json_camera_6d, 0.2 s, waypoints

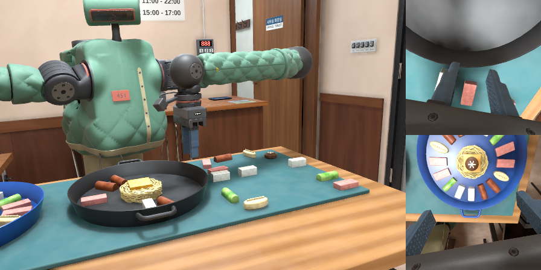R -520 -86 604, 5 98 22, -81 16 -56, 110. L -33 42 848, 4 98 21, -43 -17 88, 37. Base. Camera 313, -5 -98 -22
{"right": {"position": [-0.520, -0.086, 0.604], "rotation": [0.581, 0.150, -0.800, -0.813, 0.162, -0.560], "gripper": 0.110}, "left": {"position": [-0.033, 0.042, 0.848], "rotation": [-0.901, 0.127, -0.416, -0.433, -0.173, 0.885], "gripper": 0.037}, "base": [0.000, 0.000, 0.000]}

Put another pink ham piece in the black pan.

{"right": {"position": [-0.520, -0.086, 0.604], "rotation": [0.581, 0.151, -0.800, -0.813, 0.162, -0.560], "gripper": 0.110}, "left": {"position": [0.017, 0.038, 0.878], "rotation": [-0.893, 0.136, -0.430, -0.449, -0.178, 0.876], "gripper": 0.037}, "base": [0.000, 0.000, 0.000]}
